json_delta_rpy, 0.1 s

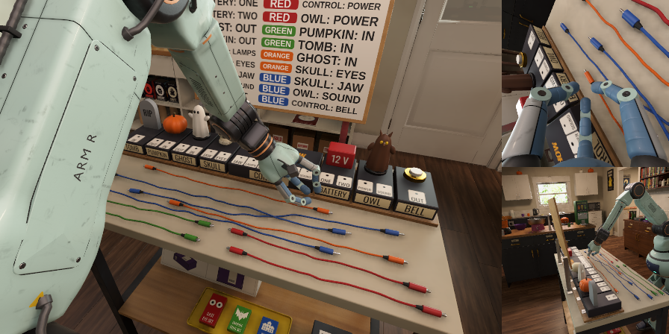R 499 -162 60, 19 -67 -72, -17 70 -69, 22, tips 0 -19 147, 16 10 147, -16 10 147. Base. Camera -41 -224 491, 77 30 -56, 36 -93 0

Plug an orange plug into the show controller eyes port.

{"arm": {"position": {"x": 0.1, "y": -0.5, "z": -6.0}}}
